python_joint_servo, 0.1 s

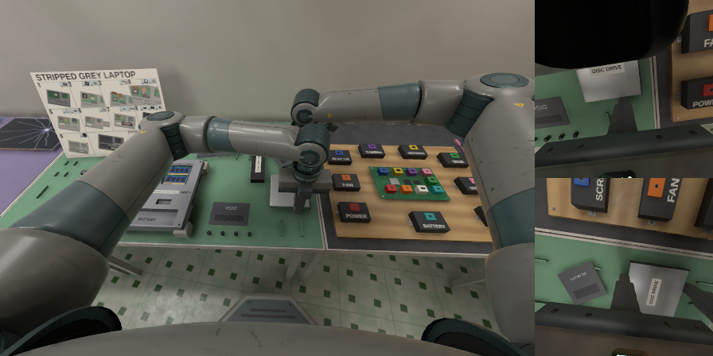R joints 91 26 -102 104 -93 78 -11, 580 -84 28, 2 0 -100, -100 1 -2, 0. L joints 77 6 -87 112 79 -96 104, 432 -83 25, -2 0 -100, -2 -100 0, 0. Torso joints 622. Base. Camera 131 1 559, 62 2 -78, 3 -100 0
right.servo_j([1.593, 0.455, -1.782, 1.814, -1.628, 1.365, -0.195])
right.gripper.move(0.000)
left.servo_j([1.339, 0.100, -1.527, 1.948, 1.380, -1.668, 1.815])
left.gripper.move(0.000)
torso.move(0.622)
base.move(0.000, 0.000, 0.000)

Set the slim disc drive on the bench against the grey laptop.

right.servo_j([1.623, 0.430, -1.755, 1.813, -1.569, 1.401, -0.184])
left.servo_j([1.376, 0.131, -1.493, 1.989, 1.412, -1.694, 1.828])
